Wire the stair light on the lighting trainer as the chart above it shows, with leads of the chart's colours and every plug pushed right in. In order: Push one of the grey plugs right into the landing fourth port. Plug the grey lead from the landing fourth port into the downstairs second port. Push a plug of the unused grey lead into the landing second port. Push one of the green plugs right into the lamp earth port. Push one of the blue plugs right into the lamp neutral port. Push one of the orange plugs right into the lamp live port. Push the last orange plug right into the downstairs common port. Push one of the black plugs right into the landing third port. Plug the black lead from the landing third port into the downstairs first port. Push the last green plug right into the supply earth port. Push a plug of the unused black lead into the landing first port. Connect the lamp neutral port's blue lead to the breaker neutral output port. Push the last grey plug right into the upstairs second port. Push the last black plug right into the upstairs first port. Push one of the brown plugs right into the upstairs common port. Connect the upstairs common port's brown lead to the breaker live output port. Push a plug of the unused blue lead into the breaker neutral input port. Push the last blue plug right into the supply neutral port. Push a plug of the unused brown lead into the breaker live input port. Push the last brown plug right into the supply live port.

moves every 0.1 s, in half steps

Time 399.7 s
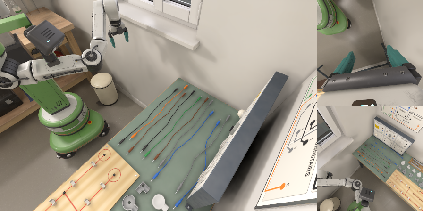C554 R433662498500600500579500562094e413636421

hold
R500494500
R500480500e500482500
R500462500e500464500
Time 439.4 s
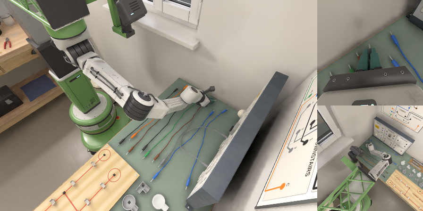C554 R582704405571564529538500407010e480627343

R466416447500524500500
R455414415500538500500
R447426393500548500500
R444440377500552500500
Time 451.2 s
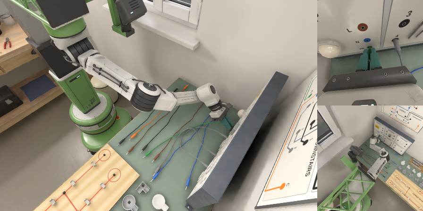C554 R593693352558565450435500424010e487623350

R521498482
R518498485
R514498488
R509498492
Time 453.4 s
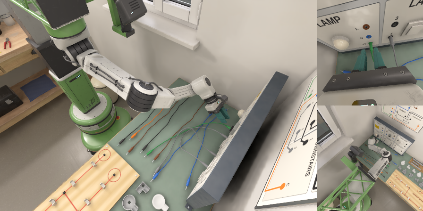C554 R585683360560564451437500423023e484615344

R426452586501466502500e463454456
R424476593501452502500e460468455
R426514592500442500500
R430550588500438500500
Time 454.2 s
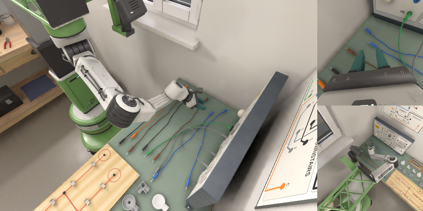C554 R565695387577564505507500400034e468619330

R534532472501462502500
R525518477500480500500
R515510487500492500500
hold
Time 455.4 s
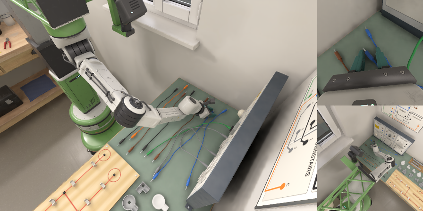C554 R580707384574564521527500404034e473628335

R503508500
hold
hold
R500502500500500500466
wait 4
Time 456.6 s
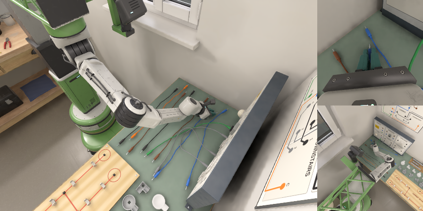C554 R581708384574564521527500404011e473629336

hold
hold
hold
R510490502
R524476503500502500500
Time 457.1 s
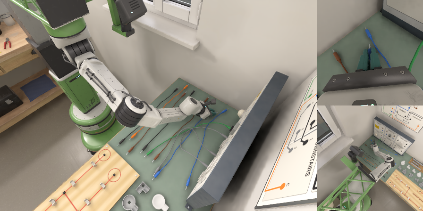C554 R582706385574564521527500404010e473628336

R548456507500508500500
R567442509500516500500
R582434507499530498500
R576432497499542498500e557450559
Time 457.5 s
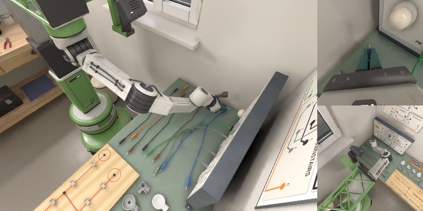C554 R597694386576564509512500401010e484618344

R525442477500552500500e528464526
R470454452500558500500e498472491
R440462438500560500500
R436466436498560501500
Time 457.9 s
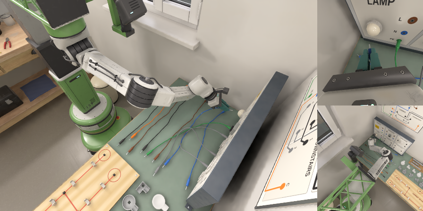C554 R591685376574564478471501404010e485611345

R445472431498560501500
R461480429498556501500
R489494431500544500500
R511504438500530500500
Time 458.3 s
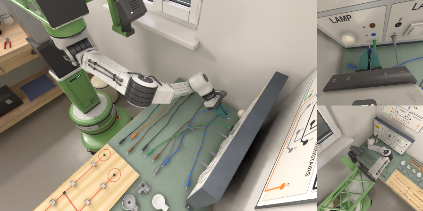C554 R586682362561564454440500420010e485609345

R518510456500518500500e513510515
R512506474
R507502489
R503500495500502500500
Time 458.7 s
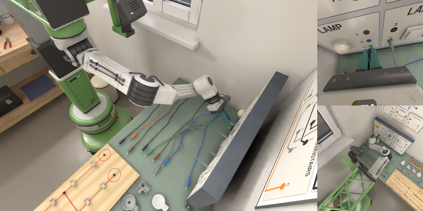C554 R588683357558564451435500424010e486610347

hold
R498500501
hold
hold
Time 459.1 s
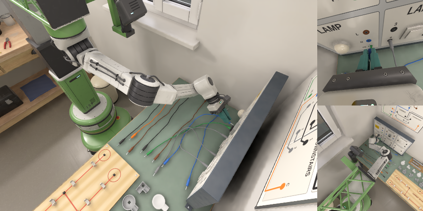C554 R588683357558564450435500424010e486611347

R506498495
R514498488
R517500486
R516500484
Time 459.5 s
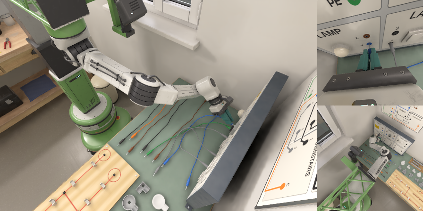C554 R591683354558565450435500424010e487611348

R517498486
R517498483
R520498480
R522498479
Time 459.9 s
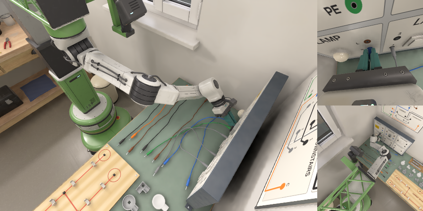C554 R594683352557565451435500424010e488612349

R520498483
hold
R509498492
R502498496
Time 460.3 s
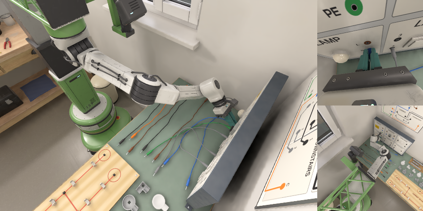C554 R594683352557566451435500424010e488612349

R500498497
R500498500497500497500
R500498500
hold
hold
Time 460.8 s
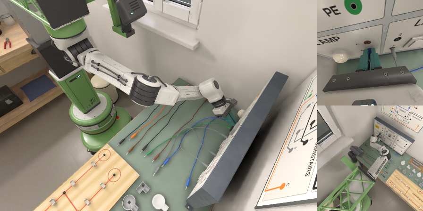C554 R594683352558565450435500424010e488613349

R500498500499500498513
hold
hold
hold
hold
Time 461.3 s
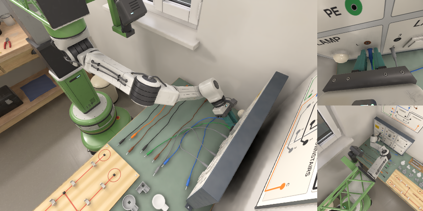C554 R594683352558564450435500424023e488613349

hold
R494494505
R486484512e499478496
R469472526
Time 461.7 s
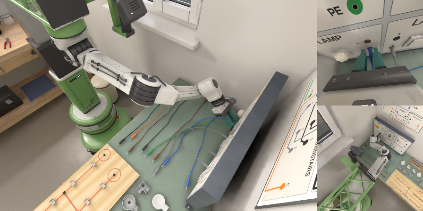C554 R593682353558564450435500424023e487611348

R451462547
R435468568501492502500
R429484589500478500500
R426504599500462500500e474480469
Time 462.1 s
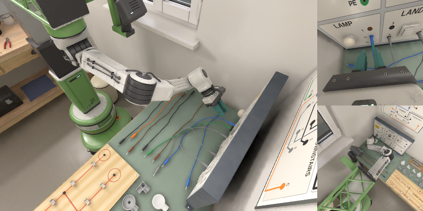C554 R580676366562564454441500420023e483604343

R426516604500448500500
R426522607498438501500
R426528607498432501500
R427528609501430502500
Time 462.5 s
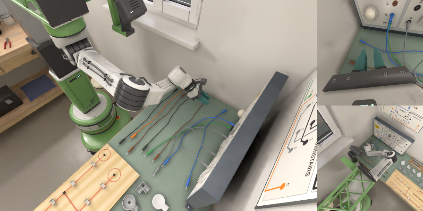C554 R567679386574564478472499404023e477604337

R427528609501432502500
R427530609500432500500
R427534609500430500500
R431538608501430502500
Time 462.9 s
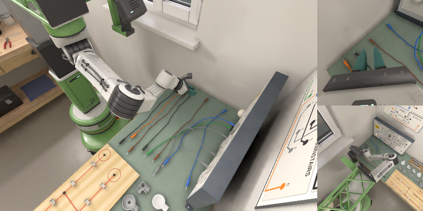C554 R549686411574564520527499404023e473608333

R437542603501430502500
R450544589500436500500
R467544572500444500500
R484538550501458502500
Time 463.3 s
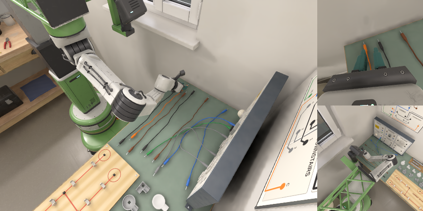C554 R539695430557564551567499425023e474615334

R496528527501478502500
R502518512500492500500
R501508504500496500500
hold
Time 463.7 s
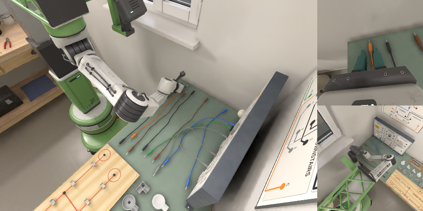C554 R539700433551565557574500433023e475619336

hold
hold
R513512515
R526524528500498500500
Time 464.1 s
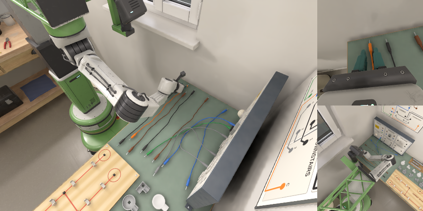C554 R540701434551564557574500433023e476620337

R528530534
R525528526
R514524517
R506516508
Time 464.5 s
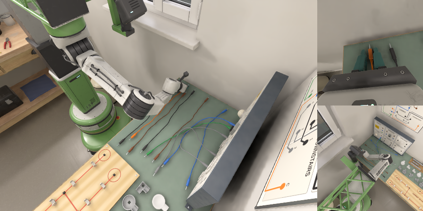C554 R545707440551565557575500434023e480626343

R501508502
hold
hold
R500502500500500500477
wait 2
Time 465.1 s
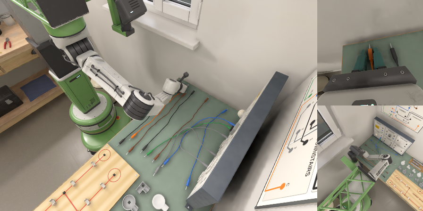C554 R545708440551564557575500434023e480627343

hold
hold
hold
hold
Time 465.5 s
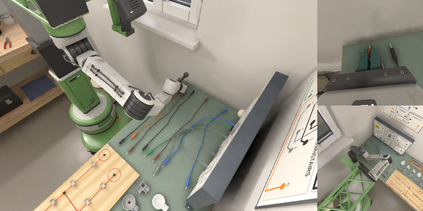C554 R545708440551564557575500434010e480627343

hold
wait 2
R497488497
R496470493500502500500
R502442472500514500500
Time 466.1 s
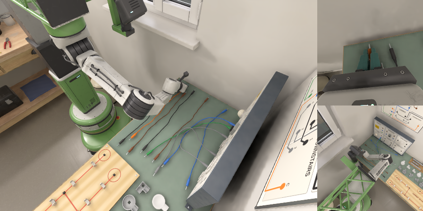C554 R545706440551564557575500434010e480624342

R513426447500528500500
R530428420500544500500
R542438404500556500500
R550448392500564500500
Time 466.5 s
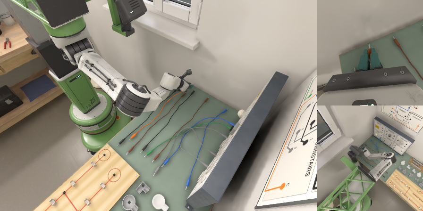C554 R550690424565564540552500415010e477610337

R552454388499566498500
R554458387499566498500
R554460387500566500500
R555464385500566500500
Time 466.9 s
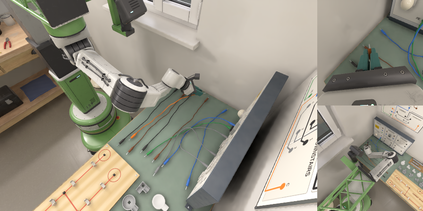C554 R561681400576564506507501400010e476602336

R556464387499566498500
R556466387497566500500
R558468389498566501500
R560476394500562500500
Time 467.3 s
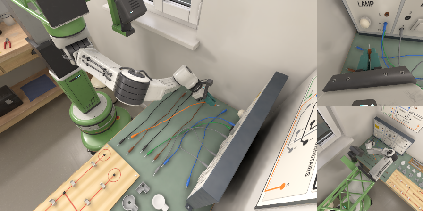C554 R573674376570564470460500408010e480597340

R561482404500554500500e532500538
R556492424500538500500e530506535
R550498445499520498500
R536504465499508498500
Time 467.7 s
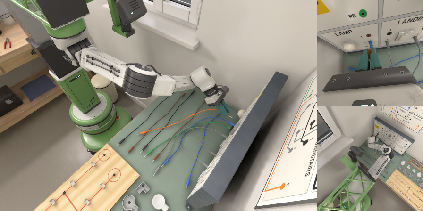C554 R584672361559565451436500423010e485599346

R522506479
R512502493
R506500498
hold
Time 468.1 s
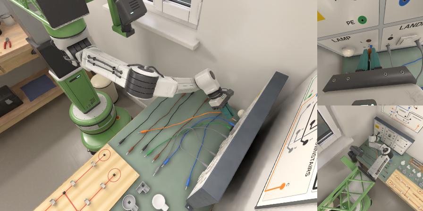C554 R588673357558564450435500424010e486601347

hold
hold
R506498495
R512498490
R515500487
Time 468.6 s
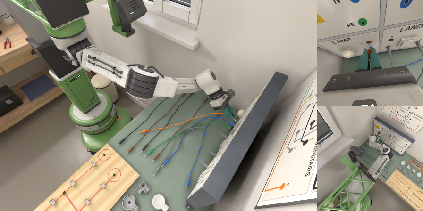C554 R590673355558564450435500424010e486601347

R517500486
R517500483
R520498483
R521498482
